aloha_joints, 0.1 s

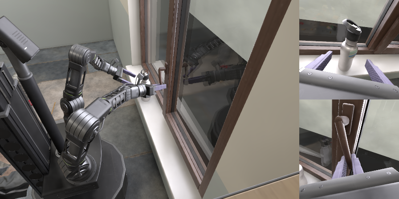R joints -20 15 24 119 -120 34 89, 577 101 774, 89 34 -30, 44 -82 36, 17. L joints -48 26 -110 130 -91 -69 47, 469 403 613, 82 -25 -51, -29 -96 0, 102. Torso joints 135. Camera 254 -744 1516, 21 70 -68, 96 -28 0
[-0.841, 0.460, -1.915, 2.270, -1.580, -1.198, 0.824, 0.92, -0.348, 0.264, 0.420, 2.071, -2.099, 0.602, 1.557, 0.15, 0.135]

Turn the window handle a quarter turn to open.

[-0.840, 0.459, -1.916, 2.271, -1.580, -1.198, 0.823, 0.92, -0.380, 0.220, 0.392, 2.044, -1.905, 0.624, 1.230, 0.00, 0.135]
